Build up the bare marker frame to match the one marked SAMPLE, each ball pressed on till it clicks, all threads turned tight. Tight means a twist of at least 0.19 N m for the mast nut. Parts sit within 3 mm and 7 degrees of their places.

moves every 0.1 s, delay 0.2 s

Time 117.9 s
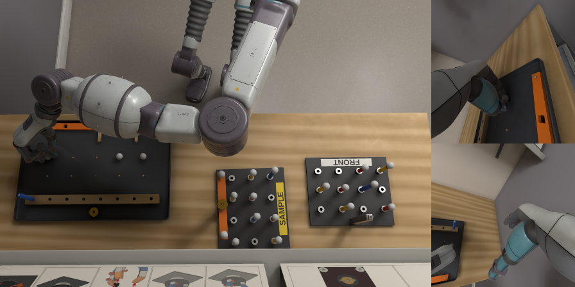C575 R335711323500600500454500411119t521486652i530630654m506630655e324728434 L373781315511590459588511547004t521460653i524425656m508446593e502723318

L500491500t501490497m500500496
L500481499i501510497m501500496
L499466497m501500496e501480501
L499456493m500500496e501473502
L497449485e502473502
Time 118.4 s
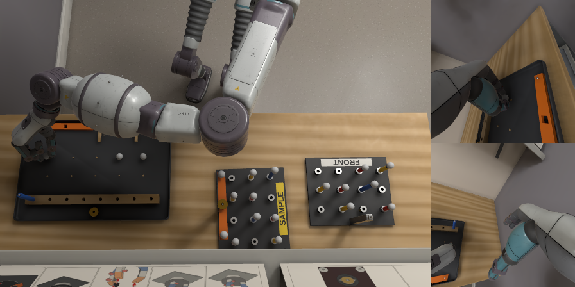C575 R335711323500600500454500411119t521486652i530630654m506630655e324728434 L373778315511590459588511547002t522458653i524425655m508446588e502721317

L495451475t500491498m500500496e502478502
L492460462e499482503
L490470453m500500496
L489483449
L490496451m500499498
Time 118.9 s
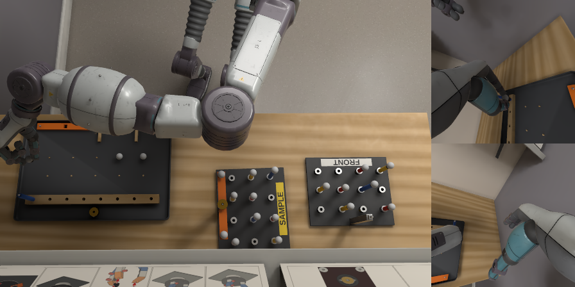C575 R335711323500600500454500411119t521486652i530630654m506630655e324728433 L371755305511590459588511547002t521458653i524425655m509446582e503710319

L492507462e495507501
L496514476
L498512490
hold
hold
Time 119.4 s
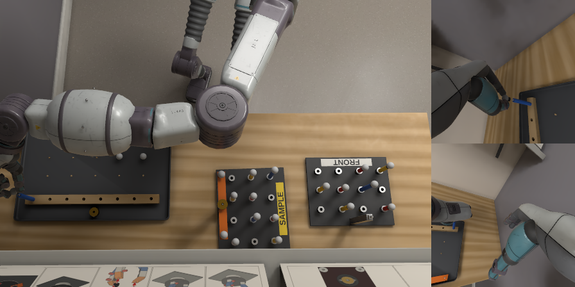C575 R335711323500600500454500411119t521486652i530630654m506630655e324728433 L367753284512591459588510547003t521458653i524425655m509445579e500711320

hold
L500503501499500502500
L500505502499500503500
L501506501
L501505500
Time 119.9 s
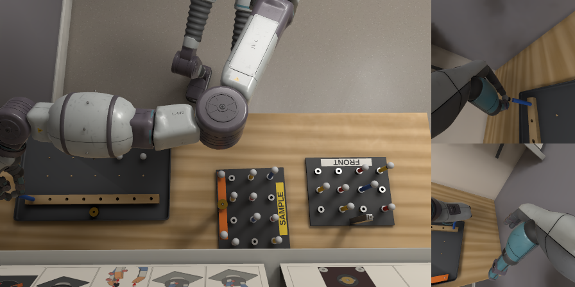C575 R335711323500600500454500411119t521486652i530630654m506630655e324728434 L367754284510590458588512547003t521458653i524425655m509445579e500712319

L500505500
L500504500
L500502500
L500501500
hold
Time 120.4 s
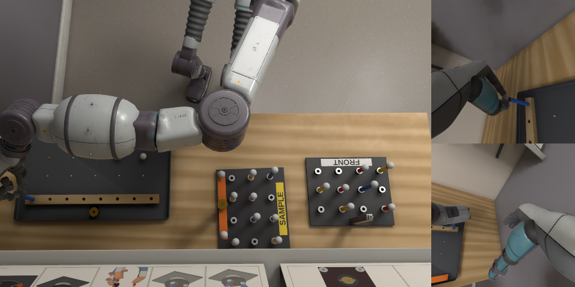C575 R335711323500600500454500411119t521486652i530630654m506630655e324728434 L367757284509590458587514547003t521458653i524425655m509445579e501714319

hold
L500505500t502489497i502512496m500499500
L500509500t502482494i503519493
L500511500t503481494i504520493
L500513499500500500500t504481494i504521493
Lm500500499
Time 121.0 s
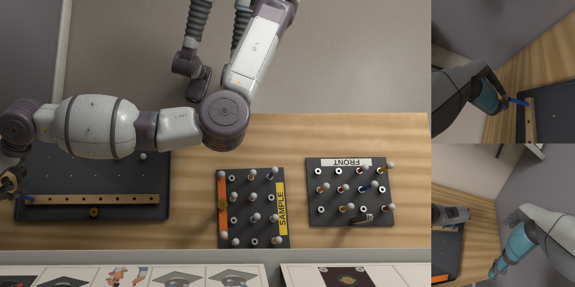C575 R335711323500600500454500411119t521486652i530630654m506630655e324728434 L367757284508590458587514547002t520457653i524425655m509444579e501715318

hold
L500506498t504481494i503522492
L500500498e499494501
Re500501499 L499493498
L499486499
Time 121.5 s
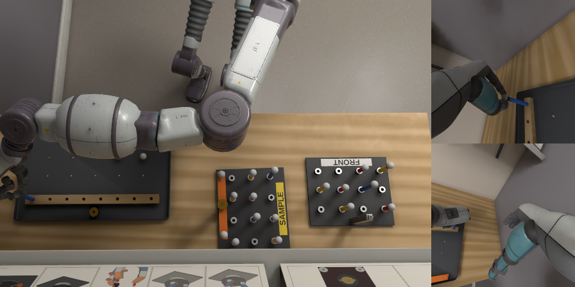C575 R335711323500600499454500411119t521486652i530630654m506630655e324728434 L367758284508590457587515547001t519456652i525425655m509444578e502715318

L500484500
L500483500t503482494i502520493
L501491501
hold
hold
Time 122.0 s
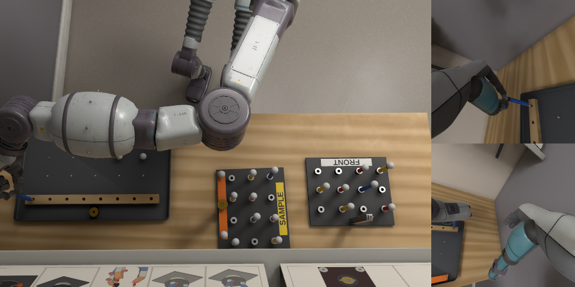C575 R335711323500600500454500411119t521486652i530630654m506630655e324728433 L367752284508590458587514547002t520457653i524425655m509444578e501712319

Lt502483494i503519493
hold
L500500500
Lt503481494i504520493
Li504521493
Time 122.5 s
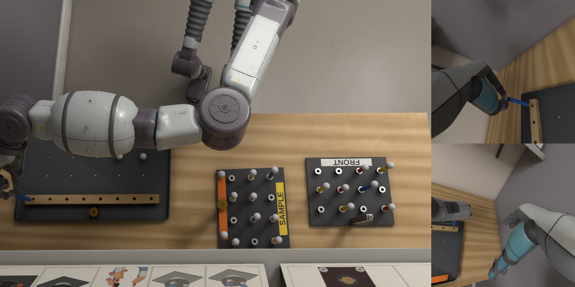C575 R335711323500600500454500411119t521486652i530630654m506630655e324728433 L367751284508590458587514547002t520457653i524425655m509444578e501712319

L500496500t503483494i503519493
L502484500t502485495i501517494e503490501
L506470501t502486496i501515495e506482501
L514457502t502486496e512476500
L523453503t502487496i502514495e520476498
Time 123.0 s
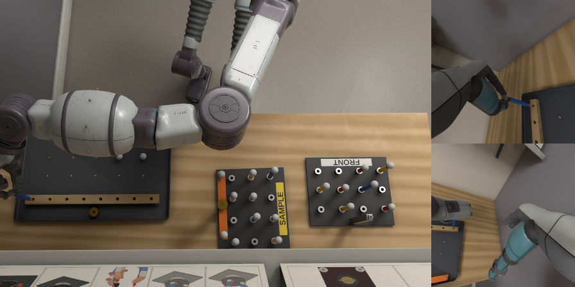C575 R335711323500600500454500411119t521486652i530630654m506630655e324728433 L367749284508590458587514547002t520457653i524426655m509444578e501710319

L534453503i502513496e532476495
Re500501499 L543462504t502488496e539480493
L548465504e546482493
L552473505501501499500i502513496e548488493
L554476504e551490494
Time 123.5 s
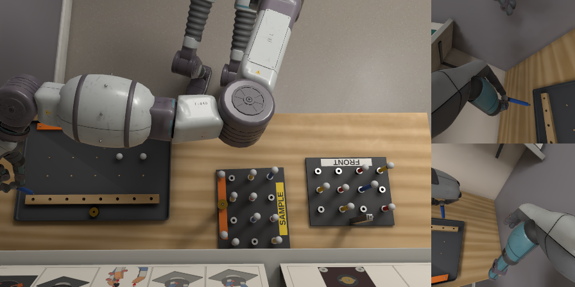C575 R335711323500600499454499411119t521486652i530630654m506630655e324727434 L380727285508590457587515546002t519458653i524425655m509444578e514698318

L556482505i502512496e552492496
L557484506t501488497e553496497
L558487506502500499500e554498499
L558489505e556497502
L559492505
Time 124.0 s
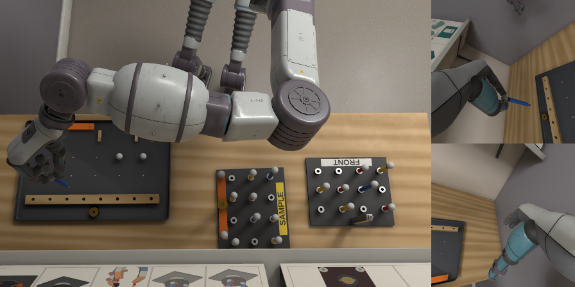C575 R335711323500600500454500411119t521486652i530630654m506630655e324728433 L408715288507590457588515545003t519458652i524426655m509444578e540694315

L559493506501500499500
L559495506501501499500
L559496505e556505511
L560497505e555505514
L560497506502500499500e556506517
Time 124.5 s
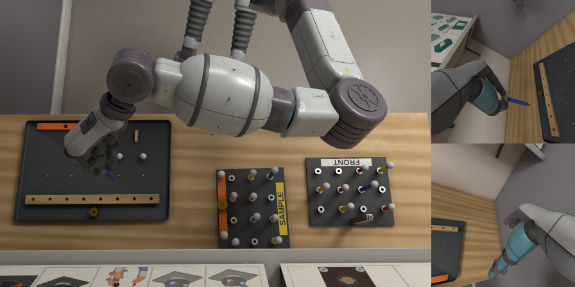C575 R335711323500600500454500411119t521486652i530630654m506630655e324728433 L438711291507590457589515544003t519458653i524426655m509444578e569695317

L560499506e554509519
L559500505502501499500e556511522
L559501505
L560501505
L560502506501500500500
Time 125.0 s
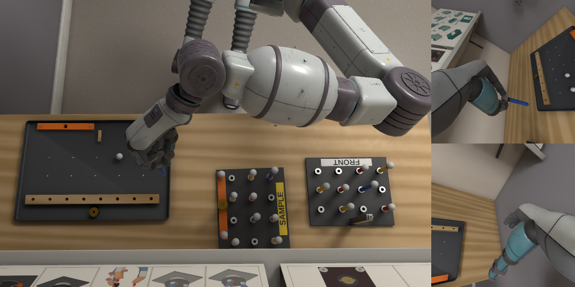C575 R335711323500600500454500411119t521486652i530630654m506630655e324728433 L468709295507590458589514543003t519458653i524426655m509444578e598699327

L559502506501501500500e551514535
L559503505e550515538
L560504505e548516541
L559506506e545517543
L559507505e544517547
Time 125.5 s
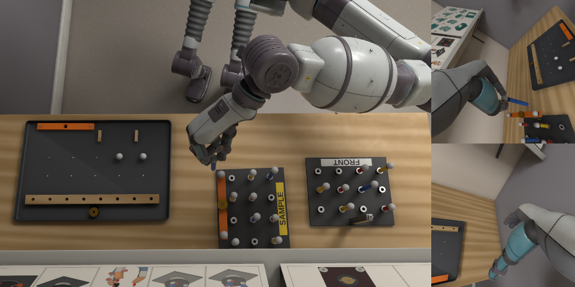C575 R335711323500600500454500411119t521486652i530630654m506630655e324728434 L499710298506590458590514542003t519458653i524426655m509444578e624707344

L559509505501501500500
L559511505
L558513506
L557515506501500499500
L555518506
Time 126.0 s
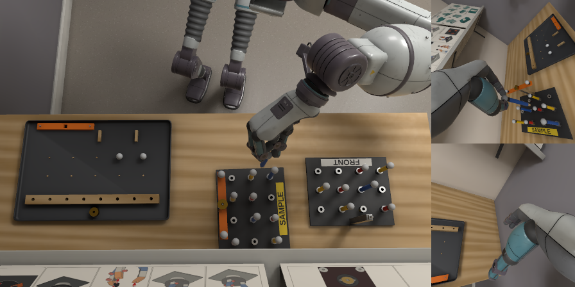C575 R335711323500600500454500411119t521486652i530630654m506630655e324728433 L529714301506590458590514541003t519458653i524426655m509444578e646717369

L554522505501501500500
L552527505
L548534504501500500500e516514554
L540540504
L530545503
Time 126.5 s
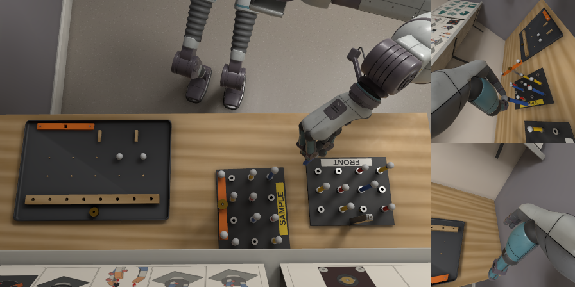C575 R335711323500600500454500411119t521486652i530630654m506630655e324728433 L557724304505591458591513540003t519458653i524426655m509444578e659725399

L520546502
L510539501
L503528501
L500515501
hold
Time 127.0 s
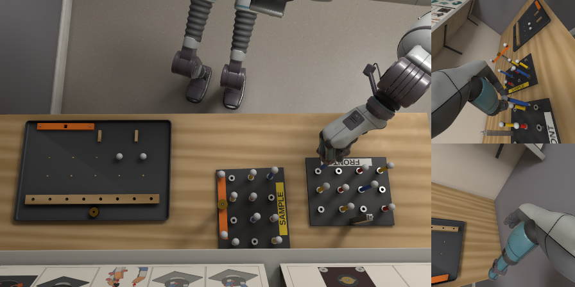C575 R335711323500600500454500411119t521486652i530630654m506630655e324728433 L572746305506591459591513541003t519458653i524426655m509444578e663728419

hold
L500503499
L500507498501500500500
L500508499
L500506499e501503501
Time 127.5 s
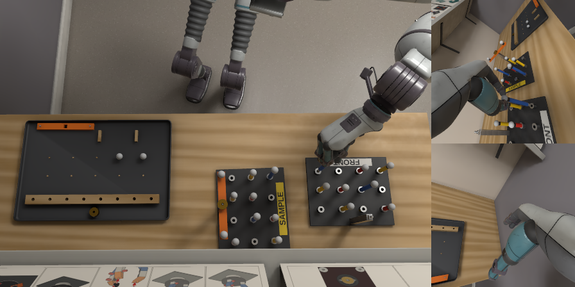C575 R335711323500600500454500411119t521486652i530630654m506630655e324728433 L572750305506591459591512541003t519458653i524426655m509444578e663728421

L500506500e500505500
L500506500t501487496e500501501
Le500499501
hold
L500500500
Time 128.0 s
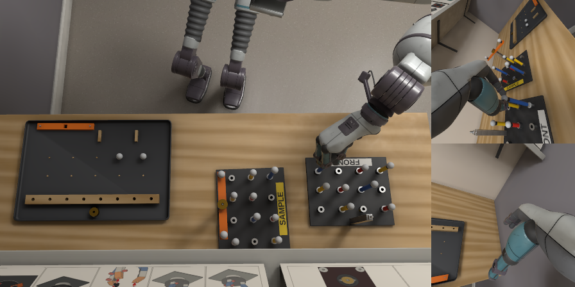C575 R335711323500600500454500411119t521486652i530630654m506630655e324728433 L572753305506591459591512541003t519458653i524426655m509444578e663729421

hold
hold
L500503500
L500506500t501491497i502509497
L500506500t500497499i500503499
L500504500t500501500i499500500
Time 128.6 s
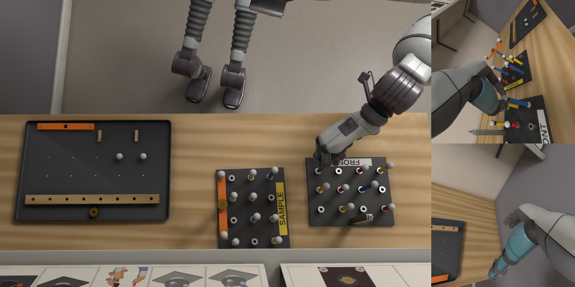C575 R335711323500600500454500411119t521486652i530630654m506630655e324728433 L572754305506591460591512541002t518458653i524426655m509444578e663729421

Li500499500
Lt500501500
Li500499500
L500498500t500503500i499497500
L500488500t501507500i498493500m500502503
